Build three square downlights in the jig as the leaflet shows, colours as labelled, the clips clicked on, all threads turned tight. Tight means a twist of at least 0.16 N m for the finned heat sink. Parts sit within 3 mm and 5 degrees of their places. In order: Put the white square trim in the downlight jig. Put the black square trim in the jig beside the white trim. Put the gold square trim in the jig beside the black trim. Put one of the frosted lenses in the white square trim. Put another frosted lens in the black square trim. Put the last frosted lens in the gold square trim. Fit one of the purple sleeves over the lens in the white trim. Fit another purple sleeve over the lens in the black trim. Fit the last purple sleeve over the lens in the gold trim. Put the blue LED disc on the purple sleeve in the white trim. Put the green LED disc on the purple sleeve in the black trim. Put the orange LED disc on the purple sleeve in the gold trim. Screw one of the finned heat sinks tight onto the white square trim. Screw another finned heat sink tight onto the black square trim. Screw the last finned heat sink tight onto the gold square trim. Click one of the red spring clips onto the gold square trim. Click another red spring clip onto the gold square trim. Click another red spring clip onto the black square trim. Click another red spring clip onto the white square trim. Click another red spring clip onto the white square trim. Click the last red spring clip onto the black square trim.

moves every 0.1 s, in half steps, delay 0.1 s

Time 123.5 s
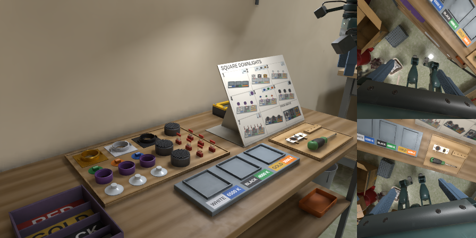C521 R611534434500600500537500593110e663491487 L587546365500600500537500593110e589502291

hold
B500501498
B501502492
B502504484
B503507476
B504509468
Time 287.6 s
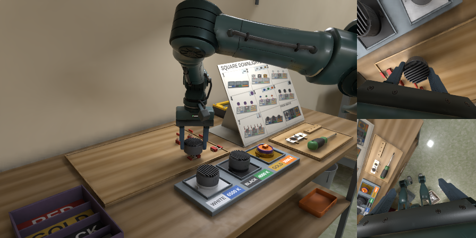C521 R678534458500600499600500491110e744491423 L513595448500600500400500499058e508504382

L500466500e502494486
L500484500
hold
hold
hold
L513488500500474500500
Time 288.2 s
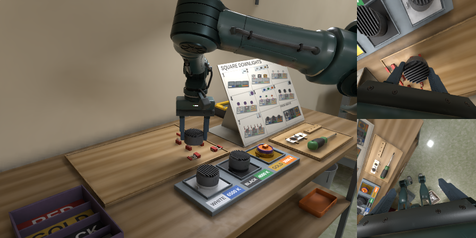C521 R678534458500600499600500491110e744491423 L513591448500600500400500499058e508504380

L530476502500450500500
L558478502500442500500
L582486501500440500500
L597494503500440500500
L599498503500440497500
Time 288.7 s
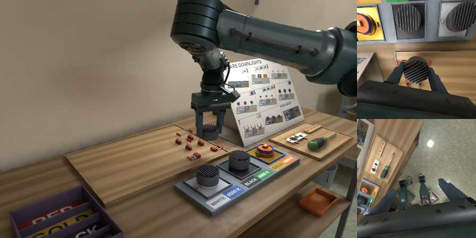C521 R679534458500600499600500491110e744491423 L530586448499600500414499450058e508505382

L601500505500440497500
L599500503499440498500
L601502502500438500500
L599504503500438500500
L592510504502440499500
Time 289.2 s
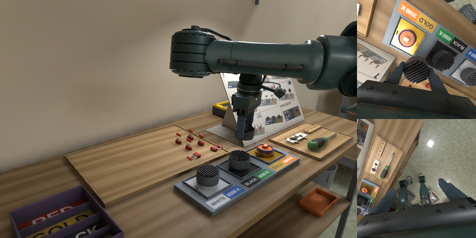C521 R678534458500600500600500491110e744491423 L557587449499600500454500411058e507523394

L581518502500442497500e521580555
L557526501499448498500
L530526502500460500500
L510518500500478500500
hold
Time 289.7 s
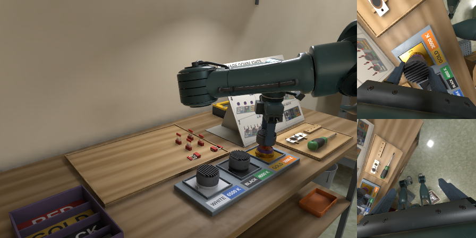C521 R678534458500600500600500491110e744491423 L570593449499600500493500400058e511537403

hold
hold
L500504500
L500510500500498500500
L500522500
L499530498
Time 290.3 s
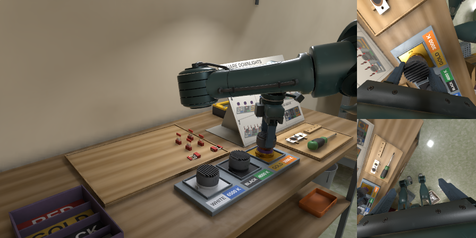C521 R679534458500600499600500491110e744491423 L570594450499600500494500400058e511538403

L500526500
L500516500
hold
hold
hold
L500502500500544500500
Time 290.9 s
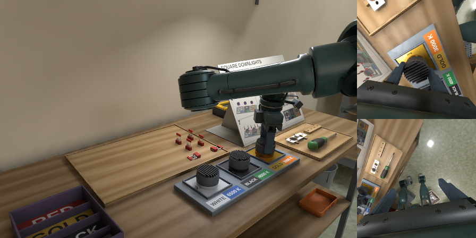C521 R679534458500600500600500491110e744491423 L570599449499600500494500400058e512539403

L500502500501590502500
L500502500500608500500
L500502500500610500500
L500502500500610500500
L500502500500608500500
